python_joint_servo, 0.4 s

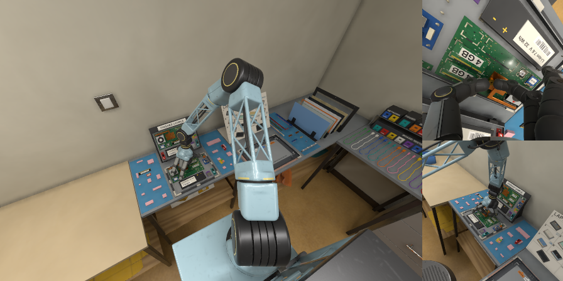R joints 27 57 35 109 -42 33 -92, 649 41 24, -9 13 -99, -58 80 16, 6, tips 0 -18 158, 30 107 170, 0 11 161, -30 107 170. Torso joints 563. Base. Camera 12 168 935, 62 -30 -72, -44 -90 0
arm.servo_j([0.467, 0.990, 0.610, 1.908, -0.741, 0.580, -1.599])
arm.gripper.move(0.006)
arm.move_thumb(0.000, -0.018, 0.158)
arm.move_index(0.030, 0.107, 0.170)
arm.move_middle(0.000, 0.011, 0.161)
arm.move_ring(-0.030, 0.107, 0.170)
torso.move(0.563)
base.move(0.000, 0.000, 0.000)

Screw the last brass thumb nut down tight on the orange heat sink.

arm.servo_j([0.336, 0.891, 0.402, 1.996, -0.489, 0.306, -0.966])
arm.gripper.move(0.000)
arm.move_thumb(0.000, -0.011, 0.154)
arm.move_index(0.030, 0.099, 0.175)
arm.move_middle(0.000, -0.002, 0.153)
arm.move_ring(-0.030, 0.098, 0.176)
